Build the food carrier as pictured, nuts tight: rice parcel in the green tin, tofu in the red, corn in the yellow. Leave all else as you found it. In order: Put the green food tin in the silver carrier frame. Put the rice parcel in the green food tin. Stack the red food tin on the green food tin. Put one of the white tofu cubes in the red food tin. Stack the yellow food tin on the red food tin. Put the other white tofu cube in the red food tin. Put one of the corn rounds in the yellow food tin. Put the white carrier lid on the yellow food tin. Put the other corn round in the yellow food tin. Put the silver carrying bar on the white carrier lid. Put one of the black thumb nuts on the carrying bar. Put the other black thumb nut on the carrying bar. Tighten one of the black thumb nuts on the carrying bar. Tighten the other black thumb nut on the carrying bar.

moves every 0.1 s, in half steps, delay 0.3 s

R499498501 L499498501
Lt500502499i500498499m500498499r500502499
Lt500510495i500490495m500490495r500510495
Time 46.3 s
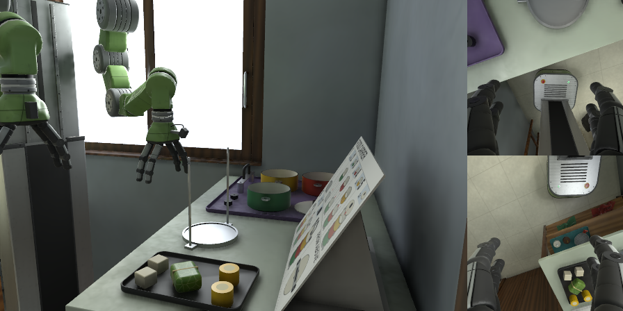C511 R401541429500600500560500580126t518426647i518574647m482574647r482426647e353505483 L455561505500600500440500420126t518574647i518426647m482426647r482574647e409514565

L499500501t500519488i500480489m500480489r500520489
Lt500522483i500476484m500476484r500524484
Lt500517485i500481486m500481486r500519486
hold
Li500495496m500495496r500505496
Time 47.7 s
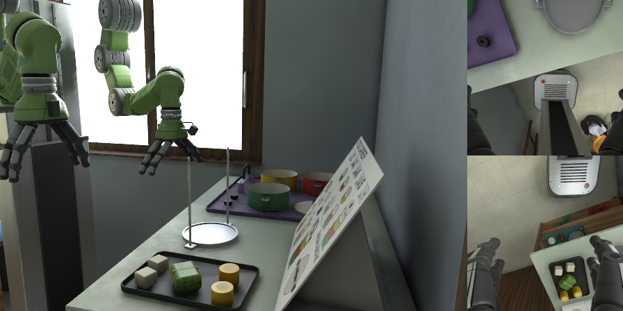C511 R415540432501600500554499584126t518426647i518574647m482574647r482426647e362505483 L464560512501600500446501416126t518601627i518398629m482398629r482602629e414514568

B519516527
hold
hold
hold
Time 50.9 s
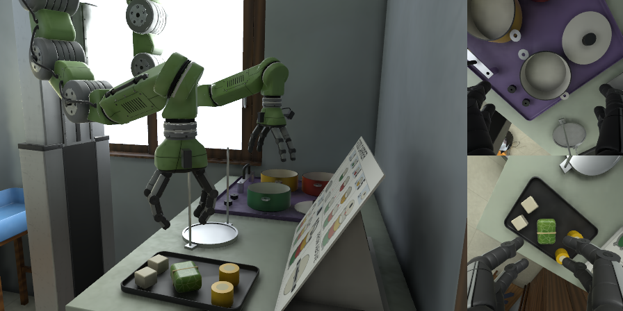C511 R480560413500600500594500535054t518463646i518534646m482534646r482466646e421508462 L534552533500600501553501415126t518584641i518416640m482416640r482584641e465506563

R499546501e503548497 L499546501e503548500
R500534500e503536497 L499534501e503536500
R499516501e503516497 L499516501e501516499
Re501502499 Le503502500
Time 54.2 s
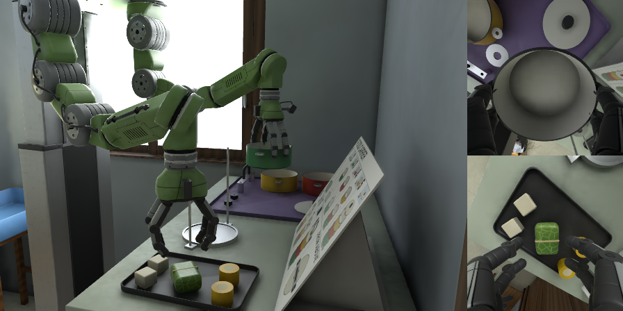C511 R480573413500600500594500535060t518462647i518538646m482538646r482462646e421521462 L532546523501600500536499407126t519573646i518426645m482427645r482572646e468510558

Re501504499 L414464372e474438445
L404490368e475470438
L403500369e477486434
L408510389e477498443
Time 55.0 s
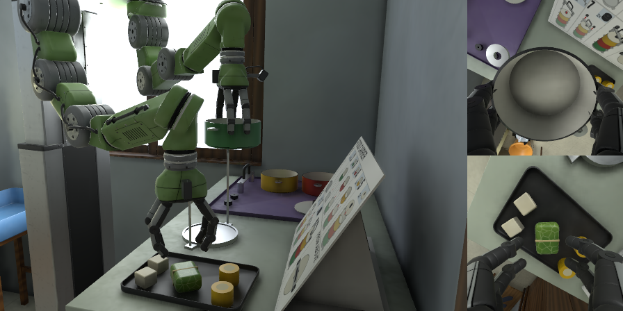C511 R480573413500600500594500535060t518462647i518538646m482538646r482462646e421522462 L501524473500600501522501402126t519573646i518426645m482427645r482572646e461483535

L475548518t499467505i501551505m501550505r501448504
L490530510
hold
hold
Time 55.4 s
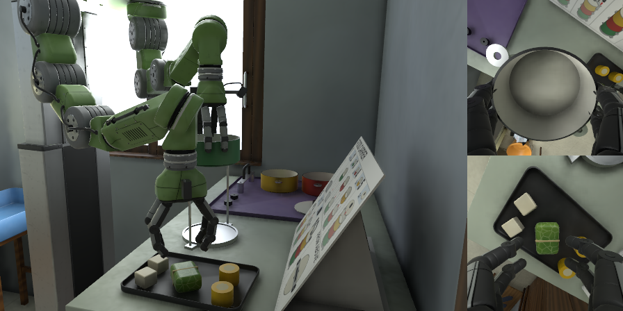C511 R480573413500600500594500535060t518462647i518538646m482538646r482462646e421523462 L490534472501600500522500402126t519573646i518426645m482427645r482572646e454491536

hold
hold
hold
L500496506
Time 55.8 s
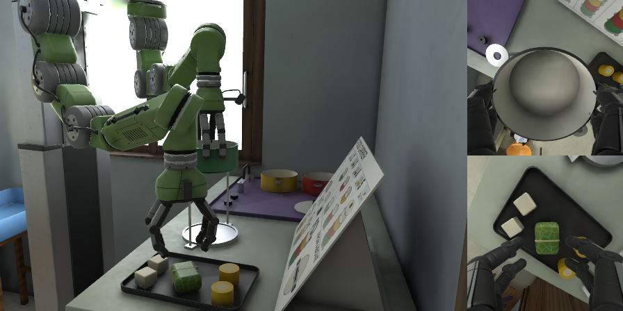C511 R480573413500600500594500535060t518462647i518538646m482538646r482462646e421522462 L490537472500600500522500402126t519573645i518426645m482427645r482572646e453494538

L500496506
L500496506i501551505m501550505r501449504
Li501551505m501549505r501449504
L498498504
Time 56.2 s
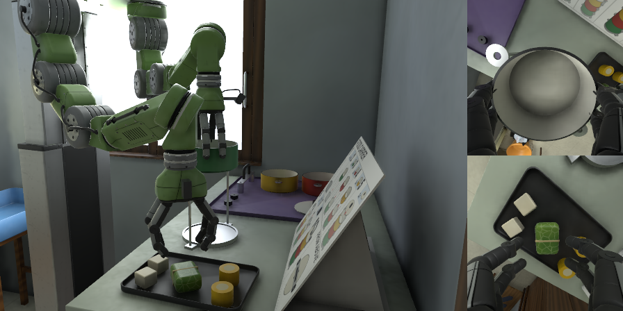C511 R480573413500600500594500535060t518462647i518538646m482538646r482462646e421522462 L490537472500600500522500402126t519573645i518426645m482427645r482572646e453494538

hold
Lt498466505i501551505m501549505r501449504
L499500501499500501500i501551505m501549505r501449504
L497502500i501551505m501549505r501449504
L499504501i501551505m501549505r501449504
L497506503i501551505m501549505r501449504
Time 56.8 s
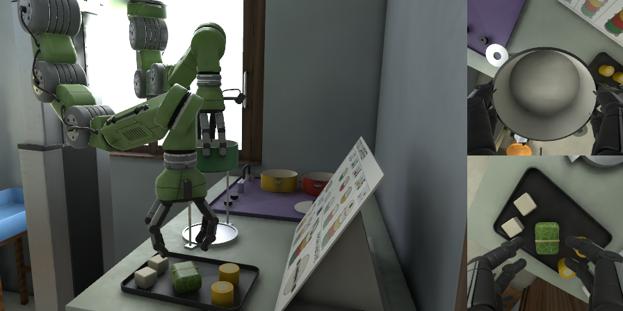C511 R480573413500600500594500535060t518462647i518538646m482538646r482462646e421522462 L490537473500600500522500402126t519573645i518426645m482427645r482572646e453494538

L498510504i501551505m501549505r501449504
L498510504i501551505m501549505r501449504
L498510504i501551505m501549505r501449504
L500508503i501551505m501549505r501449504
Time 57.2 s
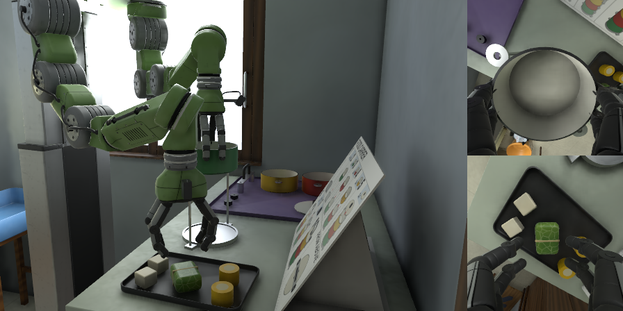C511 R480573413500600500594500535060t518462647i518538646m482538646r482462646e421522462 L489539472500600500522500402126t518573645i518426645m482427645r482572646e453495538

L499508501i501551505m501549505r501449504
L499508501i501551505m501549505r501449504
L498510504i501551505m501549505r501449504
L498508504i501551505m501549505r501449504
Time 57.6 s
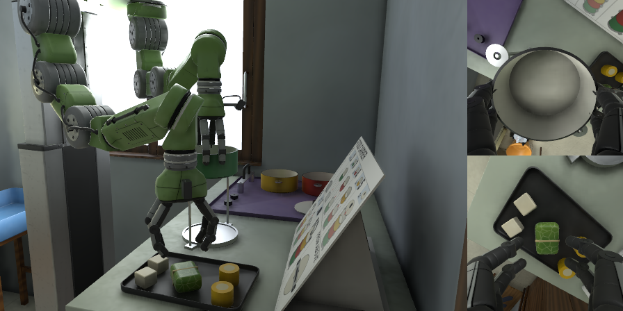C511 R480573413500600500594500535060t518462647i518538646m482538646r482462646e421522462 L490541472500600500522500402126t518573645i518426645m482427645r482572646e453497538

L498508504i501551505m501549505r501449504
L497508503i501551505m501549505r501449504
Li501551505m501549505r501449504
Li501551505m501549505r501449504
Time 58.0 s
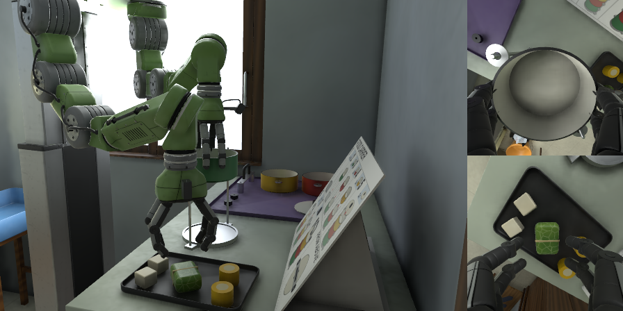C511 R480573413500600500594500535060t518462647i518538646m482538646r482462646e421522462 L489543472500600500522500402126t518573645i518426645m482427645r482572646e453498538

L500498503t499465505i501551505m501548505r501449504
Li501551505m501548505r501450504
L500500503i501551505m501548505r501450504
L500516503499500499500i501551505m501548505r501450504
L500538503i501551505m501548505r501450504
L500568503i501551505m501548505r501450504
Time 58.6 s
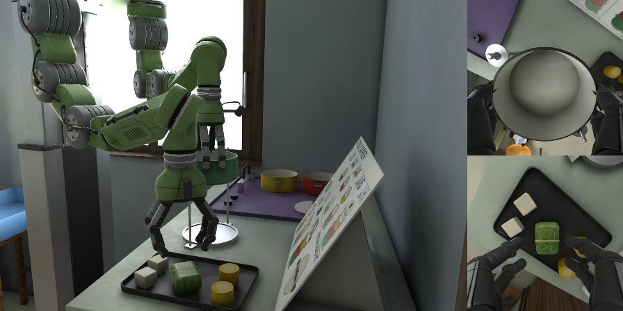C511 R480573413500600500594500535060t518462647i518538646m482538646r482462646e421522462 L489545472499600500522500402126t519573645i518426645m482427645r482572646e453499539

R499502501 L500590503i501551505m501548505r501450504
R501520501500502500500 L498602504i501551505m501548505r501450504
R504542502 L498600504i501551505m501548505r501450504
R504556504 L499590501i501551505m501548505r501450504
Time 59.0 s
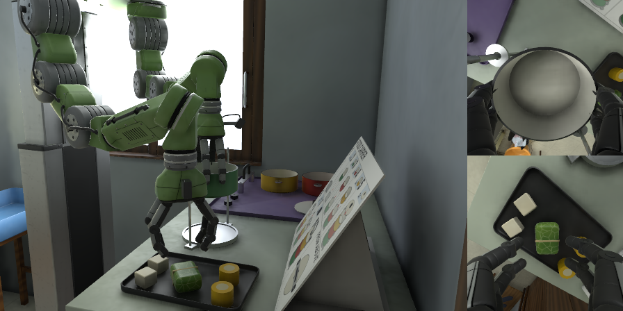C511 R480573413500600500594500535060t518462647i518538646m482538646r482462646e421522462 L490555472500600499522499402126t519573645i518426645m482427645r482572646e452504539

R503558503 L499574501i501551505m501548505r501450504
R501548504 L498552504i501551505m501548505r502450504
R500532503t500503499i500497500m500497500r500503500 L498532504t499474506i501538507m501536507r501462506
R498514504t500509499i500492500m500492500r500508500 L500514503t500491503i500513504m500512504r500487504
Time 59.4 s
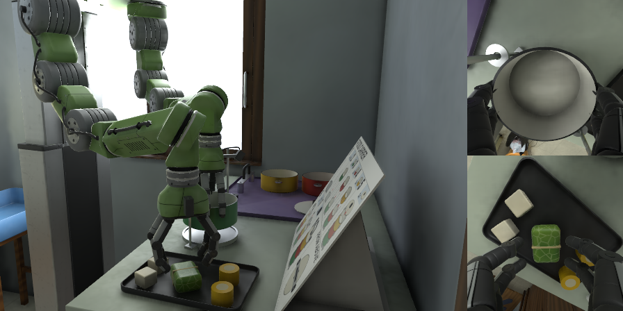C511 R481582413500600500594500534060t518462647i518538646m482538646r482462646e422524462 L490575472500600500522500402126t519573645i518426645m482427645r482572646e452513540

R497504503t500512500i500488500m500488500r500512500 Lt500501500i500500501m500500501r500500501
Rt500512500i500488500m500488500r500512500 Lt500501500i500499500m500499500r500501500
R499498501t500501500i500497500m500497500r500502500 Lt500501501i500499501m500500501r500501501
Rt500502498i500494498m500494498r500504498 L497500503t500501501i500500501m500500501r500500501
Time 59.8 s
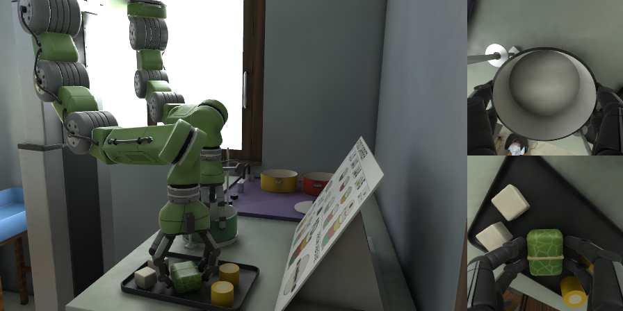C511 R481588413500600500594500534054t518465646i518535646m482535646r482465646e421526462 L490581472500600499522499402126t519573645i518425645m482426645r482572646e452516540

Rr500504498 Lt500504498i500498499m500497499r500503499
Rt500503499m500495499 Lt500509494i500493495m500492495r500508494
Ri500496499m500496499 L500500503t500509494i500492495m500492494r500510493
Lt500504497i500495497m500495497r500506496
Li500499499m500499499r500502499
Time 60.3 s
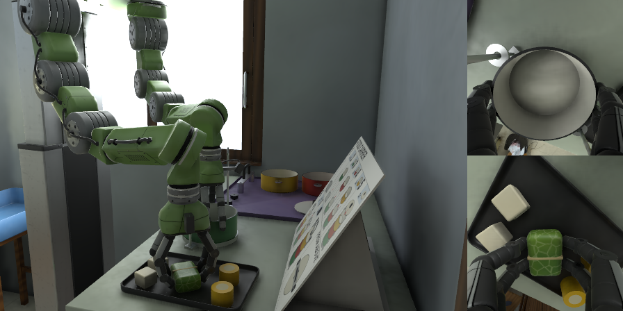C511 R481589413500600500594500534046t518469646i518531646m482530646r482469646e421526462 L489581472500600499522499402126t519578645i518421644m482421644r482577645e452516540

Lt500498501i500502501r500499501
L497494503
L499472501
R500494503 L500442503
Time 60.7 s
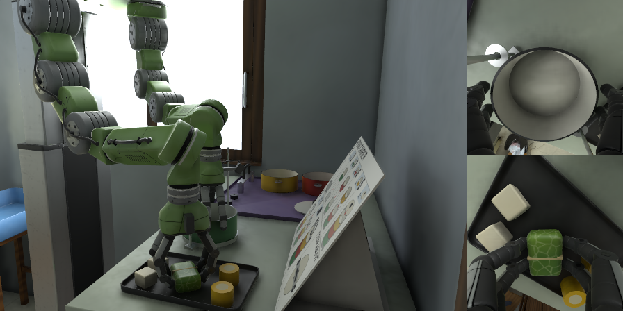C511 R481589413500600500594500534046t518469646i518531646m482531646r482469646e421526462 L490581472500600499522499402126t519585640i518415640m482415640r482585640e452516540

R500474503 L500406503
R500452503 L500382503
R500432506 L499366501
R501422510500496500500 L498362504
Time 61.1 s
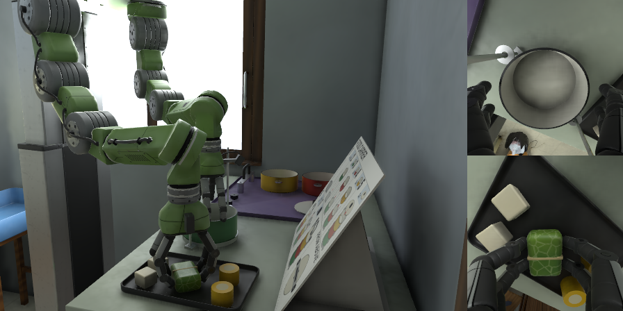C511 R481588413500600500594500534046t518469646i518531646m482531646r482469646e421526462 L490574472500600499522499402126t519584640i518416641m482416640r482584641e451514541

R509424516500480500500 L501364507
R517434530501462501500 L509376513
R529434549500438503500 L531408534501498499500
R537430564499422501500 L553442557501496499500
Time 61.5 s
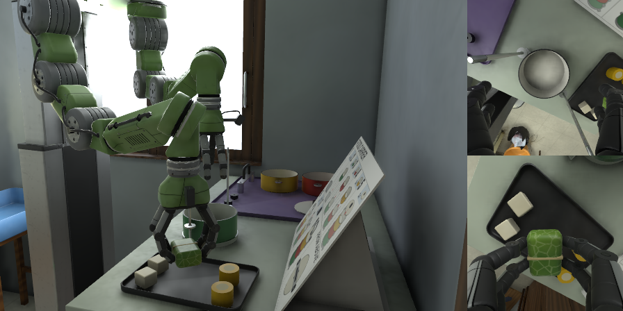C511 R482574414501600500593499537046t518469646i518531646m482531646r482469646e422524462 L490547472500600498522498403126t519584641i518416641m482416640r482584641e452504539

R537440566500428500500 L574474582503496497500
R532458563501446501500 L587490596503496497500
R534472575501470501500 L595500602503496494500
R542480592e517486530 L594506601503496494500
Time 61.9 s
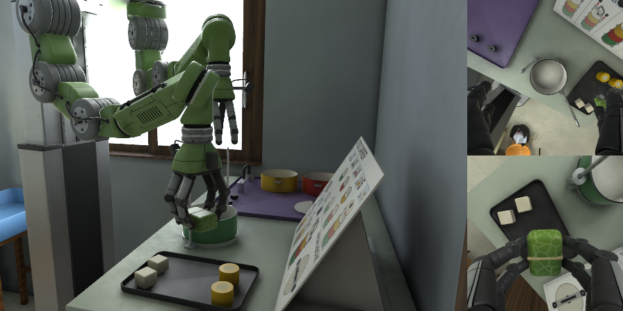C511 R487563422500600500573500569046t518469646i518531646m482531646r482469646e425518465 L496531478501600499523498403126t519584641i518416641m482416640r482584641e455492541

R550490612e520492539 L594516601503496494500
R551496625 L593526600503494494500
R532510623 L591538598503494494500
R506520609 L590542594503496494500
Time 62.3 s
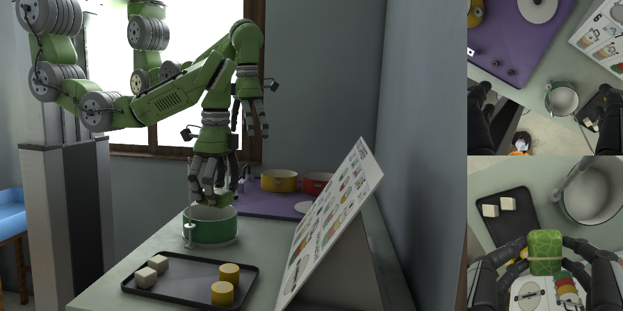C511 R495556438500600500553500585046t518469646i518531646m482531646r482469646e428514470 L515530498504600500526499403126t519584641i518416641m482416640r482584641e459491550

R461542591 L589546592502496493500
R430558568 L587548594502496493500
R431574543 L586548592502496493500
R457578524 L587548591502496493500
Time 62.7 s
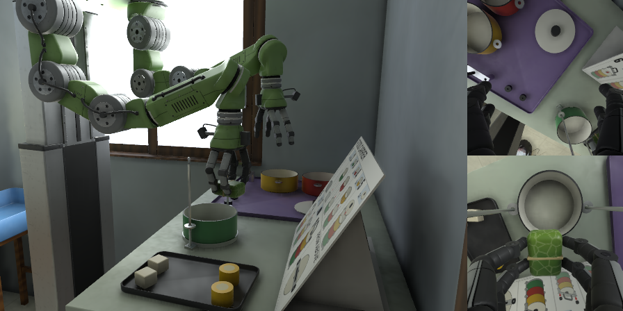C511 R501559464500600499553501585046t518469646i518531646m482531646r482469646e429516479 L537539521507600502530500405126t519584641i518416641m482416640r482584641e466495556

R481580509 L589548589502494493500
R496576501 L592550590502494493500
R500558500 L590550591502496493500
R499536501 L589548592503496492500
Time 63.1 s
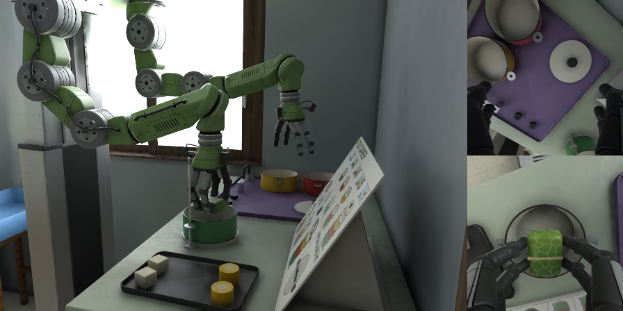C511 R490574473500600500553500585046t518469646i518531646m482531646r482469646e416526484 L555549540510599503533500405126t519584641i518416641m482416640r482584641e475499562

R496516501 L587544591503496492500
L582542585502496493500
L567534569500496492500
L548524548
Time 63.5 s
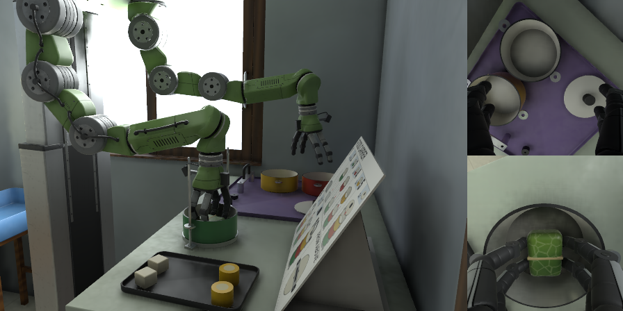C511 R490585473499600500553500585046t518469646i518531646m482531646r482469646e414530484 L572558557512599505536500407126t519584641i518416641m482416640r482584641e487499568

L525512524
hold
hold
hold
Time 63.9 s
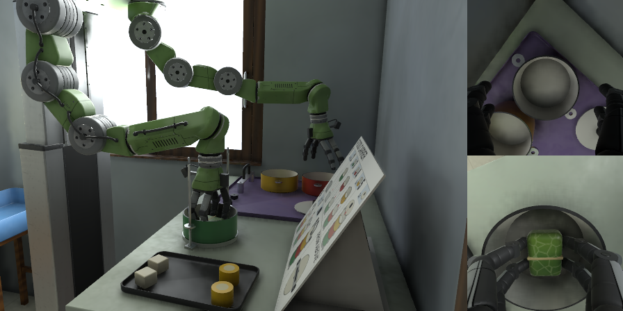C511 R490586473500600500553500585046t518469646i518531646m482531646r482469646e414530484 L587567573515599506538500407126t519584641i518416641m482416640r482584641e500495573

hold
hold
hold
L497498494
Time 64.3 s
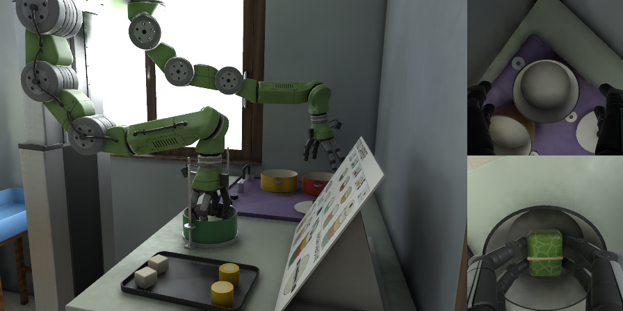C511 R490586473500600500553500585046t518469646i518531646m482531646r482469646e414530484 L587567573516598506538499407126t519584641i518416641m482416640r482584641e500494574

hold
hold
hold
L489518497
L485542495501498501500
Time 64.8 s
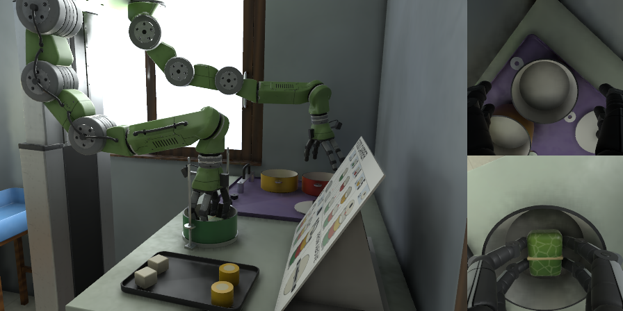C511 R490586473500600500553500585046t518469646i518531646m482531646r482469646e414530484 L588567572516598506538499407126t519584641i518416641m482416640r482584641e500494573

L485558495
L493556496
L493548498
Ri500497500m500497500r500503500 L496532498t500499501i500503502m500502502r500496502
Rt500501500i500499500m500499500r500501500 L496514498t500493505i500508505m500508505r500491505
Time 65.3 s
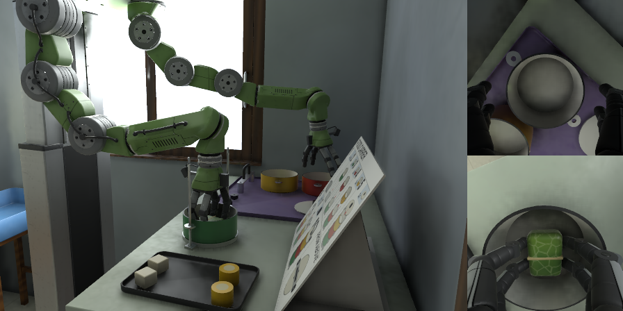C511 R490586473500600500553500585046t518469646i518531646m482531646r482469646e414530484 L586574571515599507539500408126t519584641i518416641m482416640r482584641e500496573

Rt500499500i500501500m500501500r500499500 Lt500489506i500512505m500512506r500488505
Rt500498500i500501500m500501500r500499500 Lt500489505i500512504m500513505r500489504
Rt500498500i500502500m500502500r500498500 Lt500491502i500499500m500511503r500495502
Rt500497500i500503500m500503500r500497500 Lt500499500i500507503m500506502r500487504
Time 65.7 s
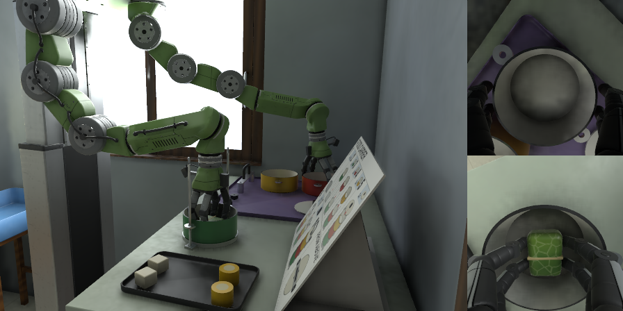C511 R490586473500600500553500585046t518469646i518531646m482531646r482469646e414530484 L585582571515599507539500408126t519582642i518419643m482418642r482581643e502497573

Rt500497500i500504500m500504500r500497500 Lt500486504i500530508m500526507r500466507
Rt500497500r500497500 Lt500472505i500552506m500548506r500446504
L496498501t500467505i500556504m500553504r500442502
Lm500552504
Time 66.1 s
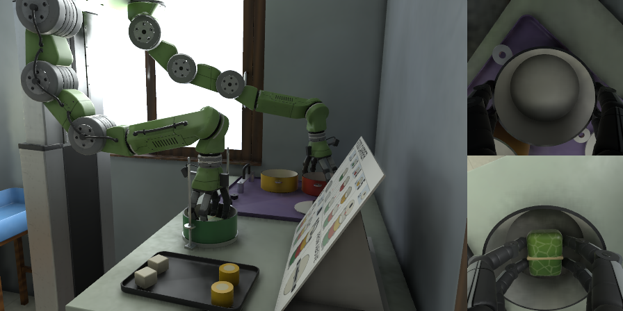C511 R490586473500600500553500585051t518466646i518533646m482533646r482467646e414530484 L585582571516599507539500408126t519574645i518422644m482425645r482574645e502497573

Ri500501500m500501500r500499500 Li500553504r500442502
hold
Lm500551504
hold
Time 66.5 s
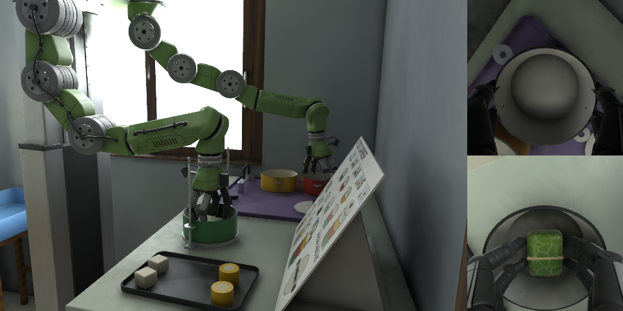C511 R490586473500600500553500585056t518464646i518536646m482536646r482464646e414530484 L585582571515599507539500408126t519573645i518427646m482428646r482572646e502497573

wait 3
L497500500
hold
L496500501
hold
hold
L497498500
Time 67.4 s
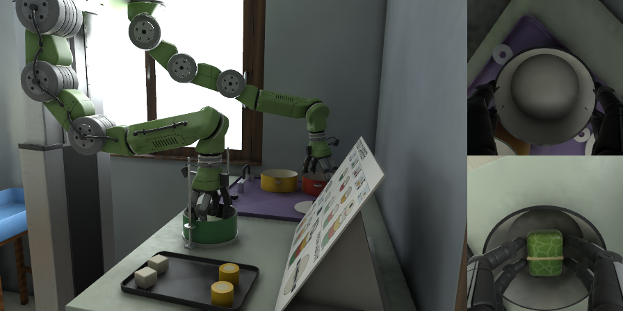C511 R490586473500600500553500585057t518464646i518536646m482536646r482464646e414530484 L585582571515599506539500408126t520573645i518427646m482428646r482572646e502497573

R497488500e501486499 L497490500e499490499
R497472500e501470499 L497472500t498467506i501553504m501550504r501443502e499474499
R499458499e501458499 L497456500e499460499
R496454498e503454500 L496450498e499454499
R496460498e503458500 L494456500e501456499
R497476500e503474500 L496470498e504470499
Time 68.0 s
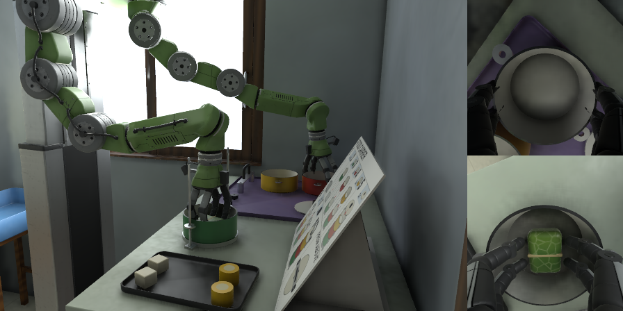C511 R490583473500600500553500585057t518464646i518536646m482536646r482464646e414528484 L585580571515599507539500408126t519573645i518427646m482428646r482572646e502495573

Le504486499
hold
hold
hold
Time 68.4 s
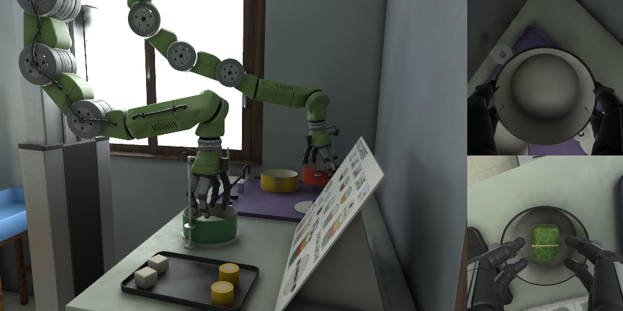C511 R490575473500600500553500585057t518464646i518536646m482536646r482464646e414520484 L585572571516599507539500408126t519573645i518427646m482428646r482572646e502487573

R496494498 L494490500
R497474497 L489464494501502499500
R507450493 L479438484
R538432476 L452424454500504500500
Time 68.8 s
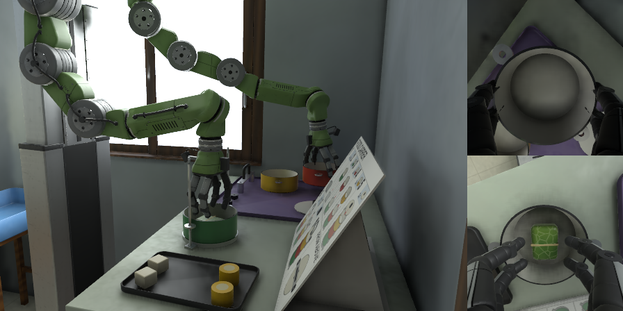C511 R490575473500600500553500585057t518464646i518536646m482536646r482464646e414520484 L586572571515599507539500408126t519573645i518427646m482428646r482572646e502487573

R562426456 L425422425500506500500
R557432436 L404424403500508500500
R531446419t500503500i500497500m500497500r500503500 L396426394500508503500
R484468403499500499500t500508500i500492500m500492500r500508500 L392426390500508503500
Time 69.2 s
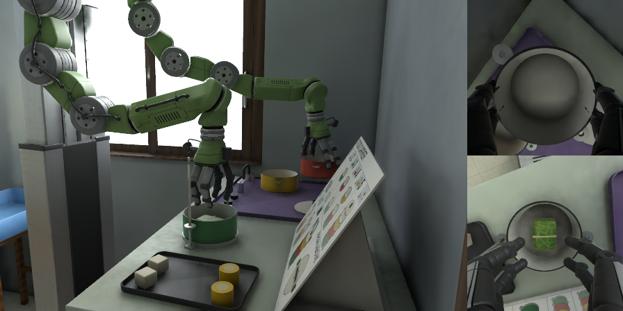C511 R491569472500600500553500585057t518464646i518536646m482536646r482464646e418517483 L583564569516598507538500407126t519573645i518427646m482428646r482572646e495491571

R443484392t500512500i500488500m500488500r500512500 L392426393500506503500
R419498384t500507500i500492500m500492500r500507500 L389426393500506503500t499466505i501553504m501549504r501444502
R416500387t500503499i500494499m500494499r500506499 L392426393500508503500
R428508408500504500500t500501500i500499500m500499500r500501500 L393428392500508503500
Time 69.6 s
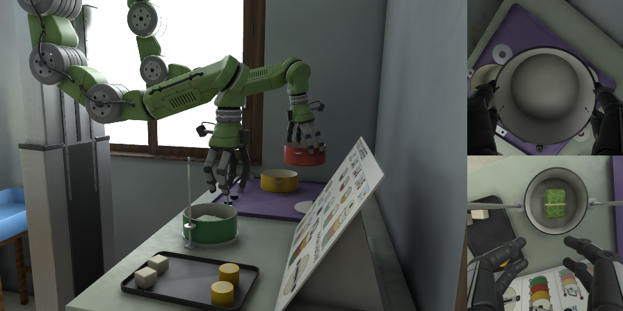C511 R500556455500600500553500585051t518467646i518534646m482534646r482466646e428510477 L562547547517598506532500405126t519573645i518427646m482428646r482572646e477495565

R442516431500514500500i500499500m500499500r500501500e486506488 L395432390500508503500e459464467
R445530444499538501500t500504499i500494499m500494499r500505499e475516488 L395440387500506503500
R438542445497564500500t500501500i500499500m500499500r500501500e471524492 L397450383500506503500
R427558445499584501500t500501500i500499500m500499500r500502500e463528499 L400468375
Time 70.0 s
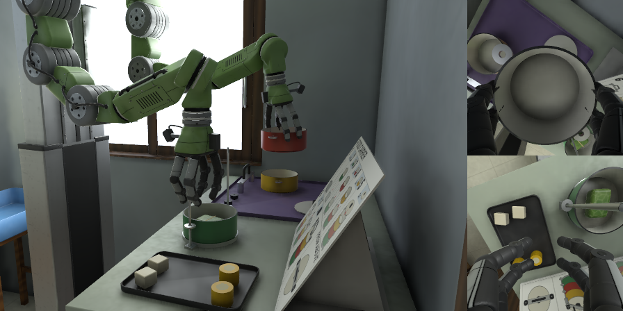C511 R486556435501600500553499585035t518474646i518525646m482525646r482474646e419511471 L543534528517598505528500404126t519573645i518426645m482428646r482572646e465493559

R424560445499588501500t500503500i500496499m500496499r500505499 L403482366
R436554455500574500500t500499500i500500501m500500501r500500501 L406494364
R455538466499554499500t500503499i500495499m500495499r500505499 L409500367
R474520484499530501500t500499501i500502501m500502501r500498501 L415512391
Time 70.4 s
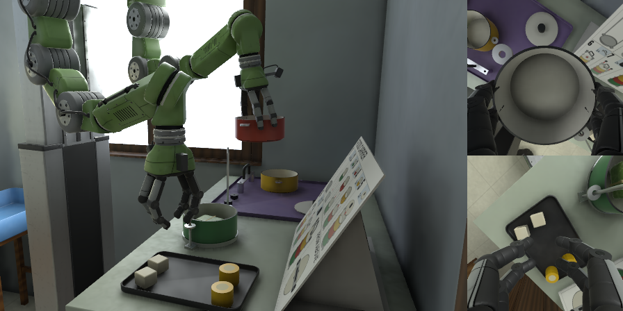C511 R472565421500600500583500556031t518476646i518523646m482523646r482477646e413515469 L520523501517598505523500403126t519573645i518426645m482428646r482571646e458487550

R492506497499512501500t500500501 L421524424
R498498504 L430544472i501554504m501549504r501445502
L443554509
L462554521
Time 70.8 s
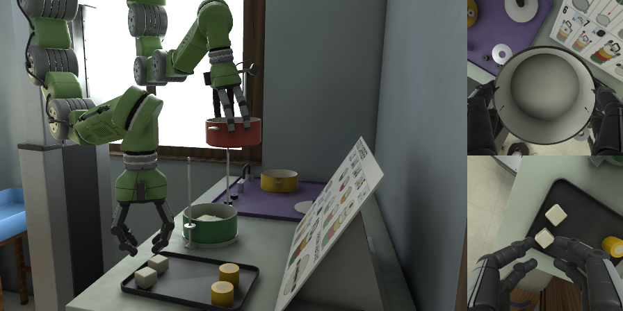C511 R462574413501600500598499520026t518478645i518520646m482520646r482480646e409519469 L503522477517598505523501403126t519573645i518426645m482428646r482571646e455485535

L478542515t499465505i501554504m501549504r501445502
L493526507i501554504m501549504r501445502
Li501554504m501549504r501445502
Li501554504m501549504r501445502
